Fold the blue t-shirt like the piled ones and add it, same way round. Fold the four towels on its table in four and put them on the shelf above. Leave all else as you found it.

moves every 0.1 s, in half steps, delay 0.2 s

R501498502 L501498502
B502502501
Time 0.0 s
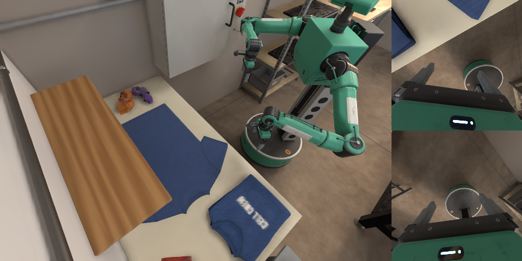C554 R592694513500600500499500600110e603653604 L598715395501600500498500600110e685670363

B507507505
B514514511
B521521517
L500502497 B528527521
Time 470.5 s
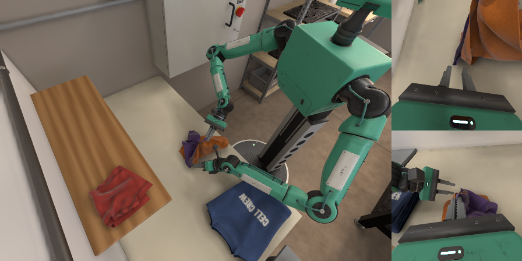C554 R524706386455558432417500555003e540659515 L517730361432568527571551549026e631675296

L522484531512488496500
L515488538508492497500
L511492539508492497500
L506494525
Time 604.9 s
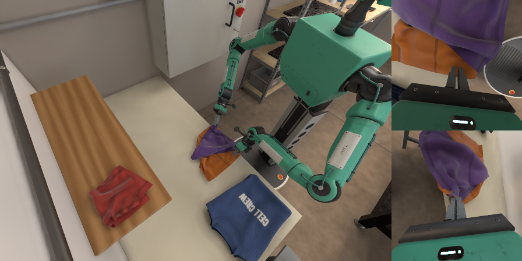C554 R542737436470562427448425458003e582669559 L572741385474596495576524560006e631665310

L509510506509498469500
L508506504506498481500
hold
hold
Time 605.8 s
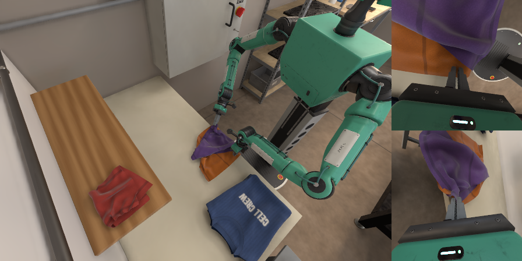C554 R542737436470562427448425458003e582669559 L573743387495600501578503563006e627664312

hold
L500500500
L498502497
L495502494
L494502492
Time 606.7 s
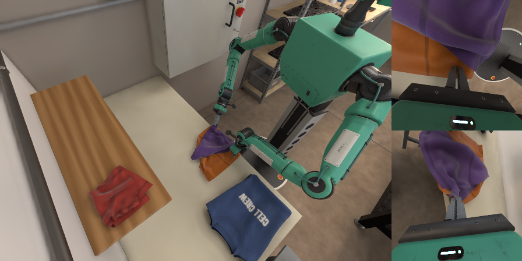C554 R542737436470562427448425458003e582669559 L572744385495600501578503563006e627664312

L493502493
L493500493
L494500492
L498502494
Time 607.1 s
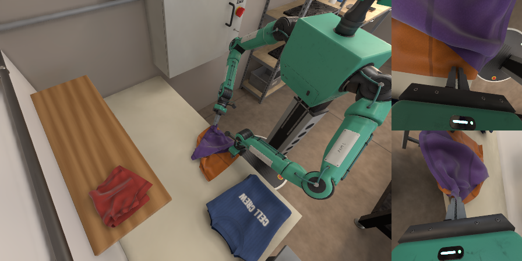C554 R542737436470562427448425458003e582669559 L570745383495600501578503563006e627663312

hold
hold
hold
hold
hold
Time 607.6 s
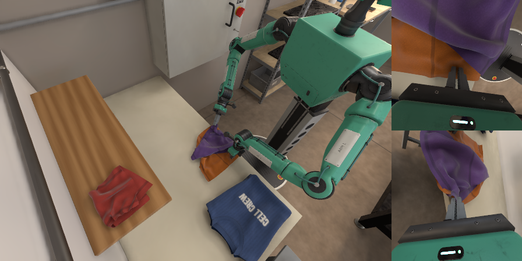C554 R542737436470562427448425458003e582669559 L569745382495600501578503563006e627663312

hold
L502502499
L499502496
L496502495
L495500494
L496502495
L496502495
L496500495
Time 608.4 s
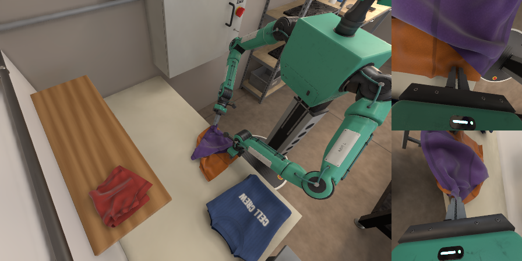C554 R542737436470562427448425458003e582669559 L568745382495600501578503563006e626663312

L495500494
L495502494
L496502495
L496500495
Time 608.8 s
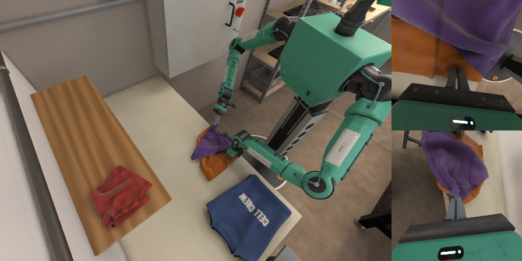C554 R542737436470562427448425458003e582669559 L566745381495600501578503563006e626662312

L495500494
L495502494
hold
L502500499
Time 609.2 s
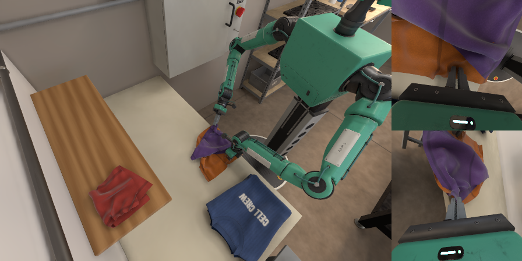C554 R542737436470562427448425458003e582669559 L565745379495600501578503563006e626662312

hold
hold
hold
L511466505495500511500
L519438513489502523509
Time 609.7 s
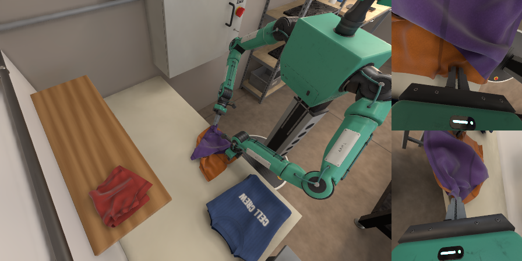C554 R542737436470562427448425458003e582669559 L565745379495600501578503563006e626662312

L526442518487502529500
L528466522487502529517
L529480523487500529500
L530484525488500528526
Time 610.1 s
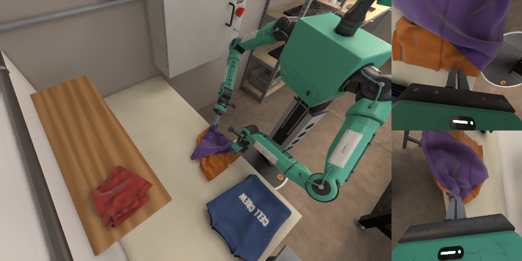C554 R542737436470562427448425458003e582669559 L569735383477597493576523561006e629661309

L530488525488502528500
L530490525487502529508
L530492525487502529500e507526520
L530496525487502529500e506528523
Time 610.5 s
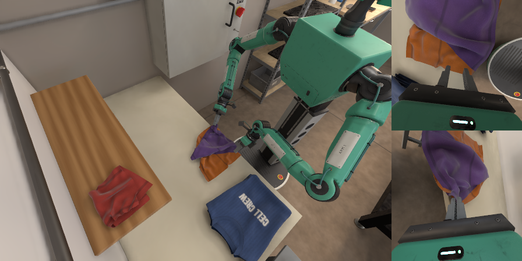C554 R542737436470562427448425458003e582669559 L575732388457589484570544557040e632667312

L529500523485502528500e505530528
L529502523485502528500e505532531
L529506523483504527500
L529512523483504527500
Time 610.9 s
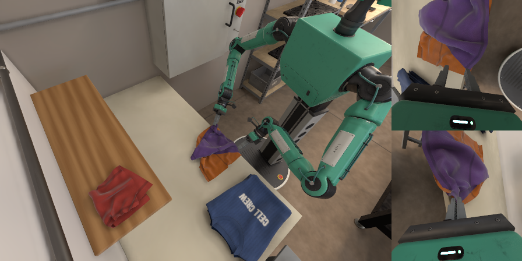C554 R542737436470562427448425458003e582669559 L581732393439576476559563550040e633673317

L528518522483504527500
L527522520483504527500
L522526516483504524500
L514532512485504523500e517530534
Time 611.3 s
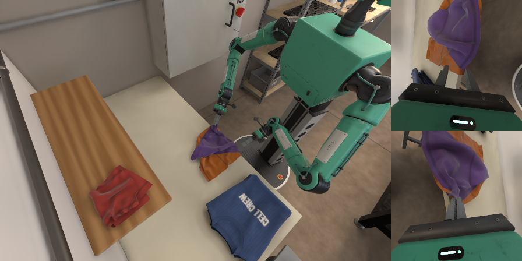C554 R542737436470562427448425458003e582669559 L587736398425558470546580539040e635681325

L498548501488504518500e529528526
L489558491493502510500
L489540491
hold
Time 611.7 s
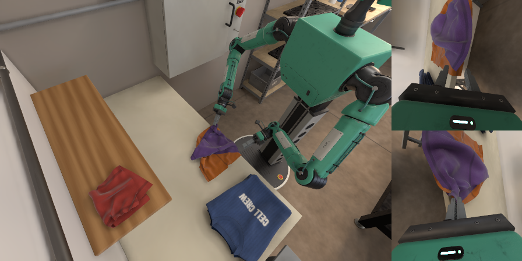C554 R542737436470562427448425458003e582669559 L587745399417545467536588530040e639686331

L502502499
hold
L500500497500500500533
L490500493
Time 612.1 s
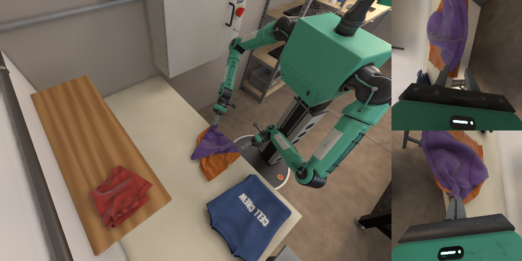C554 R542737436470562427448425458003e582669559 L586748398417545467536588530040e639686332

L477502485501500502527
L470502482
L470500482
L468498483e483488490
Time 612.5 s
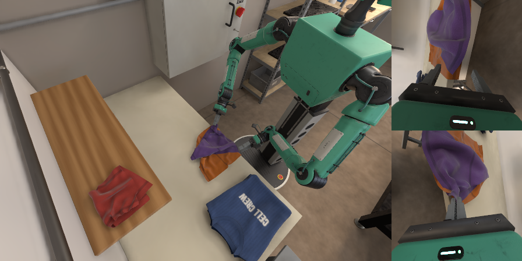C554 R542737436470562427448425458003e582669559 L582748396417545467535588531077e638685330

L468498483e481486491
L468500483e484488492
L471498484
L485498489
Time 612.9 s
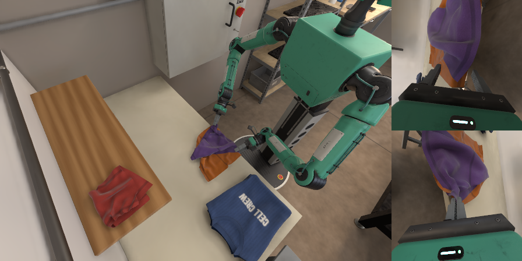C554 R542737436470562427448425458003e582669559 L574748393417545467535588531077e635683329

hold
hold
hold
L504496502500500500494
L509492506500500500487
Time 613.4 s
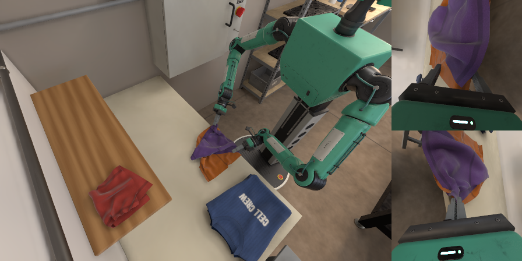C554 R542737436470562427448425458003e582669559 L572748391417545467535588531077e635682328

L513490508
L515492507500500500493
L515492507
L513492508500500500491
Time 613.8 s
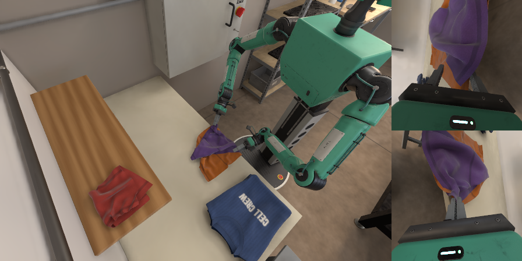C554 R542737436470562427448425458003e582669559 L574747393417545467536588531057e635683328

L513492508
L512490506500500500485
L512488506
L511488505
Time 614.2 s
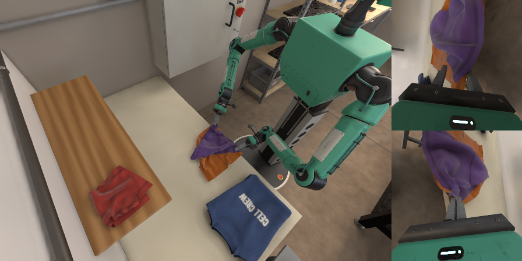C554 R542737436470562427448425458003e582669559 L577745394417545467536588531033e636683328

hold
hold
hold
L503498500501500502487
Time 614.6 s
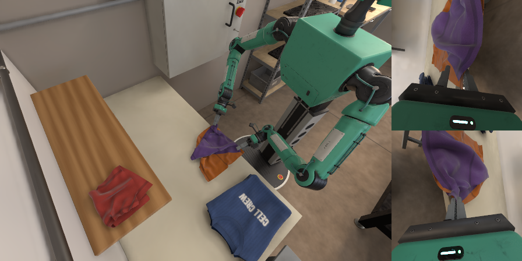C554 R542737436470562427448425458003e582669559 L578744395417545467536588531033e636683328

L504498502501500502467
L504500502
L504500502
hold
hold
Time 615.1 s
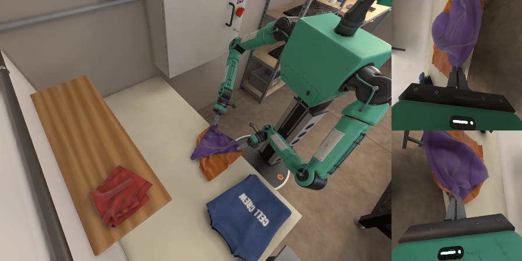C554 R542737436470562427448425458003e582669559 L578744395417545467535588531003e637684329

hold
R496474495502502499500 L494464492507502490500e487476472
R491450491503504498500 L487430485515502479500e483454446
R489436488506502498500 L480414480520504476500e484442437
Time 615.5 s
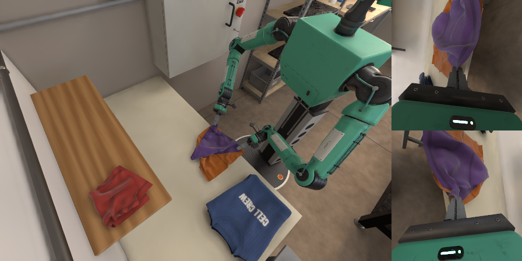C554 R542735436470562428448426458003e582668559 L578741395418547468538587532003e636682327

R489434488508502497500 L483414480518504477500e489444441
R488432487508502494500 L480412480518502477500e489444447
R485428486509502491500 L480414480516502478500e486442451
R480424482512502489500 L478416479516500481500e484442457
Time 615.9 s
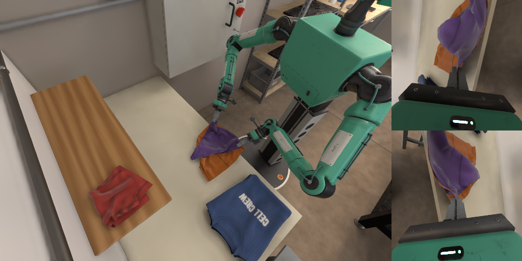C554 R539722433470567432444430456003e575663559 L573723391427565478553574542003e633670314

R478422479514502485500 L476416478515498479500e483444463
R476420478517500483500 L476416478515498479500e483444466
R476416478517500483500 L476416478513500481500e484442467
R476414478517500483500 L478418479513500481500e483442473
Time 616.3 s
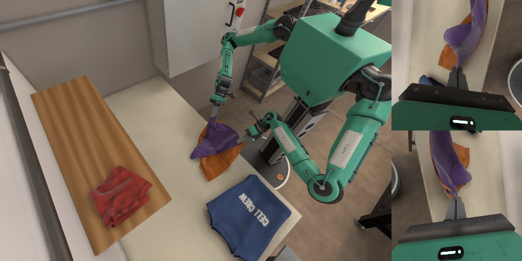C554 R534705430476576439437440450003e563657554 L568705386438577486563559550003e630658306

R475414479515502484500 L480418480513498481500e484442475
R476414480515502484500 L482416481512498482500
R480412482515502484500 L483414483513498483500
R481412484515500487500 L484414485513500483500
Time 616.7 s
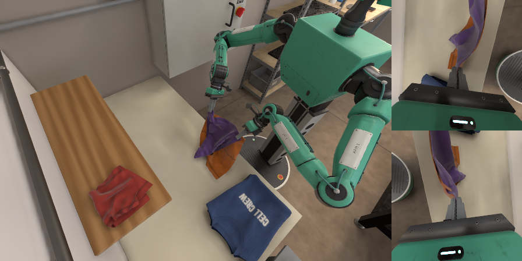C554 R528687425486585449430455445003e550652544 L563688382450586493570545556003e626646300

R482412486516500488500 L484412485511500485500
R483410487516502488500 L485410486511500485500
R486408488513502488500 L488408487512500486500
R487410489513502488500 L489408488511500487500
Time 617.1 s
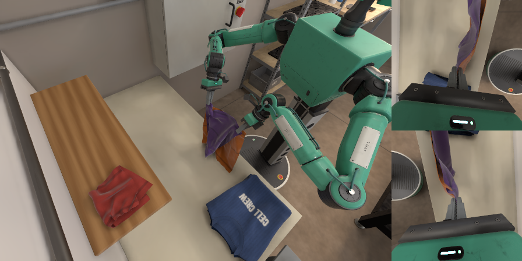C554 R525671422493590458426467441003e542646536 L560672379459591500574533559003e624638298

R489416491515502489500 L491414491511500487500
R494446495 L495446496
R499480498
R503496500 L503498500500500500500
